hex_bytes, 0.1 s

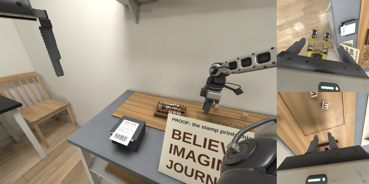R 348 306 424, -1 100 0, -45 0 -89, 32. L -192 39 141, 0 100 0, 78 0 62, 110. Base. Camera 396, 0 43 90, 100 0 0

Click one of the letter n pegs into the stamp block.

9487FC81E81A801847B5A800800800800800800000800800800
